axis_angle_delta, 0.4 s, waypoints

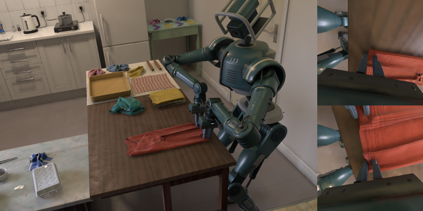R 273 -25 796, 11 17 -98, 99 0 12, 14. L 279 102 798, 12 -16 -98, 99 -1 12, 15. Base. Camera 743 1225 1656, -17 -86 -48, -97 24 -9

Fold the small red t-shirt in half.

right position: 0.6 -0.1 -0.3; rotation: -0.69 0.20 0.70 0.6; gripper: 0.6
left position: 0.7 0.1 -0.2; rotation: 0.71 0.34 0.62 0.3; gripper: 0.6
base: 0.0 0.0 0.0
